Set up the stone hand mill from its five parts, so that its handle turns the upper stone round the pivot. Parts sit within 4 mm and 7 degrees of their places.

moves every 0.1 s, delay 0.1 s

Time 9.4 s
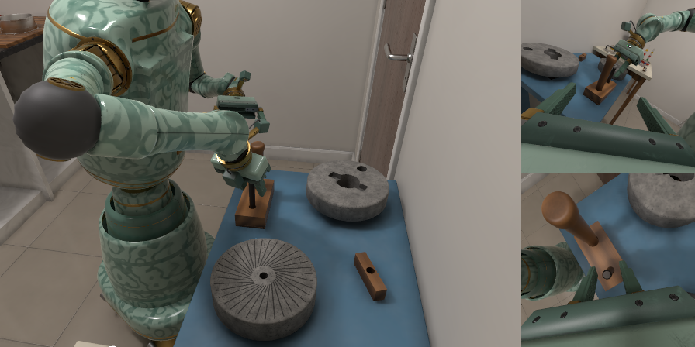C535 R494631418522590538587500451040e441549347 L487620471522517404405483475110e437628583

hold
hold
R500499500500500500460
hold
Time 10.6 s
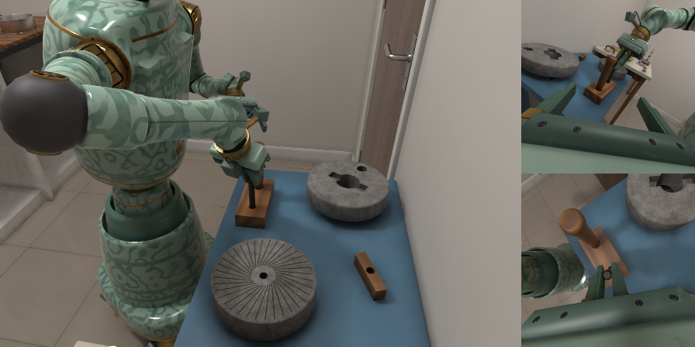C535 R494623418523590538586499450013e438547347 L487620471522516404405483475110e437627583

R501477491500514500500e483501496
R502483483500517500500
R503488476500518500500
R503492470500518500500
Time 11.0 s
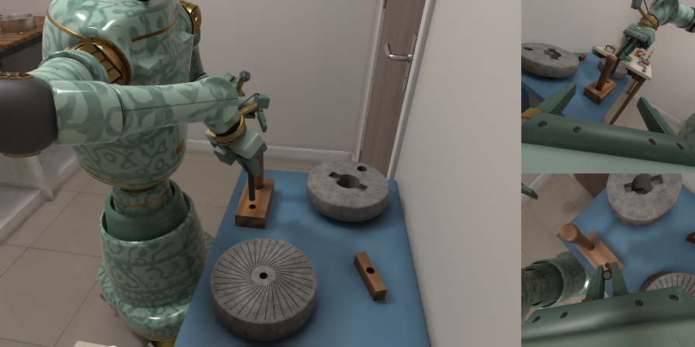C535 R495614412530590533574500432013e431546345 L487620471522516404405483475110e437627583

R502495467500518500500
R503496465500518500500
R503496464499518500500
R503496465499518500500
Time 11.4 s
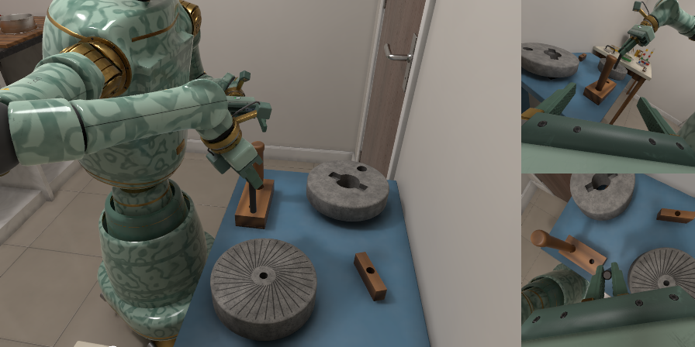C535 R496612398538589524553501415013e420552342 L487620471522516404405483475110e437627583

R502497465499518500500
R502497464499518500500
R502496464499518500500
R502496464500519500500
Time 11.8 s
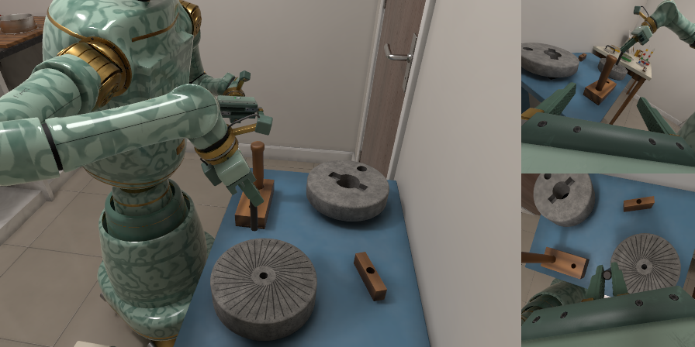C535 R497611383542590513529500404013e411559342 L487620471522517404405483475110e437627583

R502497464500519500500
R502498466499518500500
R502500468499518500500
R501505475499517500500
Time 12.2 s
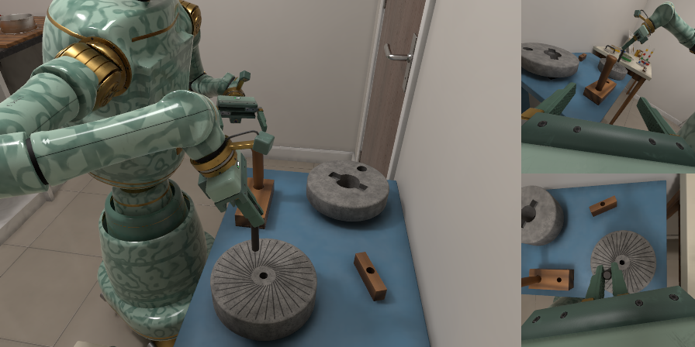C535 R498610368544590501502500400013e407564342 L487620471522517404405483475110e437627583

R500510482499515500500
R500513491499511500500
R500512497500508500500
R500508499
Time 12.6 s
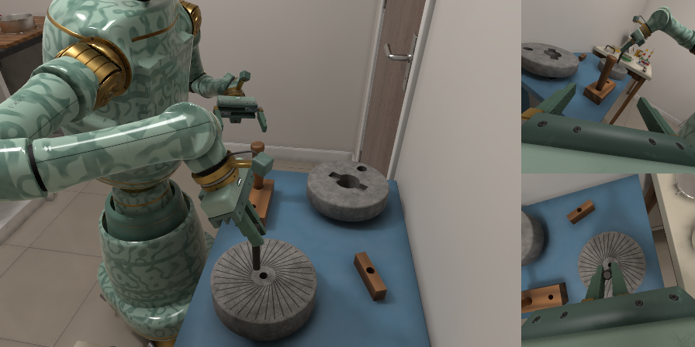C535 R499615362543590492482500402013e407565342 L487620471522517404405483475110e437627583

hold
hold
R499499501
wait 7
R503500500
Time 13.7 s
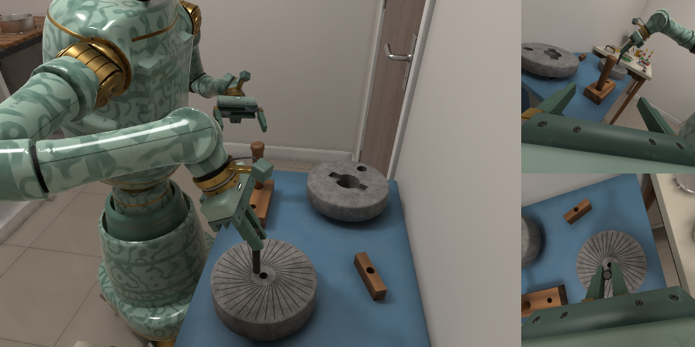C535 R499616362543590491480500402013e407565342 L487620471522517404405483475110e437627583

R507502500
R507503500
R505503500
R502503500
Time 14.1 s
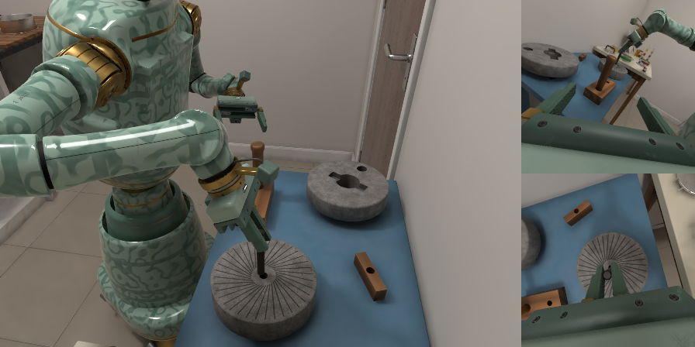C535 R501617361543590491480500402013e410562342 L487620471522517404405483475110e437627583

R501505501
R500507501
R499509500
R499510500
